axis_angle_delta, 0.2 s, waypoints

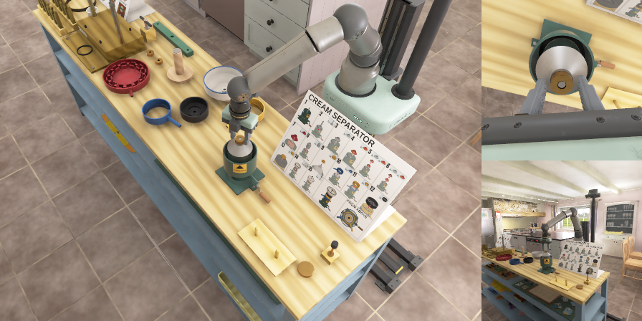R 611 -29 1018, 0 0 -100, -37 93 0, 44. Base. Camera 1159 660 2049, -38 -47 -80, -78 62 0

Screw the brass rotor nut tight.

rotation: 0.00 0.00 1.00 20.5
base: 0.0 0.0 0.0
